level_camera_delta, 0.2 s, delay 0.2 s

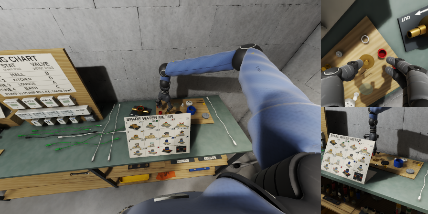R 30 737 693, 0 100 1, -77 -1 64, 61, tips 0 -43 177, 15 41 178, -15 41 178. Base. Head -16 46. Camera 825, 0 72 69, 100 0 0

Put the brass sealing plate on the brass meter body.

R544518496499509500501t500500500i500500500m500500500 B500500500 E501500
